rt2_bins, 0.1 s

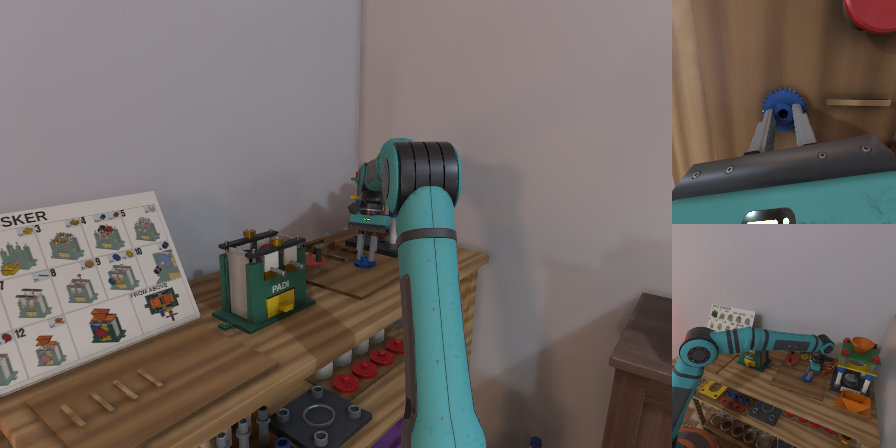R 648 -518 35, -8 23 -97, 95 32 0, 25. Base. Camera -149 453 464, 66 -70 -26, -73 -69 0

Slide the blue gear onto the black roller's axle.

0 124 136 131 119 129 130 254 128 128 128
